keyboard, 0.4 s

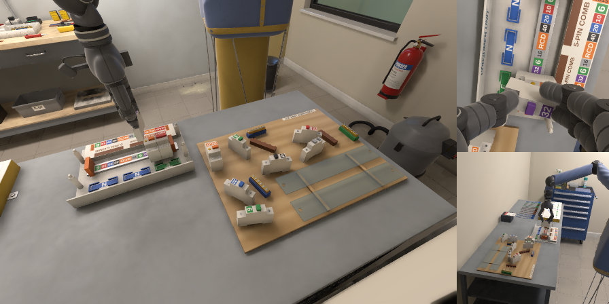R -271 308 450, 0 100 1, -49 -1 87, 29, tips 0 -27 177, 15 16 175, -15 33 179. Base. Camera 1337, -2 71 70, 100 3 0

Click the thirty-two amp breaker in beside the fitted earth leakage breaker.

> a13 f18 s4 q5 x15
